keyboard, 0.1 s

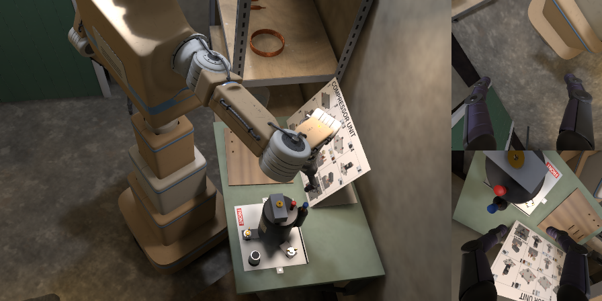R 272 1109 615, 1 100 2, -68 -1 73, 68, tips 0 -42 146, 0 42 146. L -376 1454 1227, 2 100 9, -13 9 -99, 126, tips 0 74 146, 0 -73 147. Base. Camera 2181, 3 84 55, 100 -4 0

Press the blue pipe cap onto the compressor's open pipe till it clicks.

R> a8 r2 w19 q2
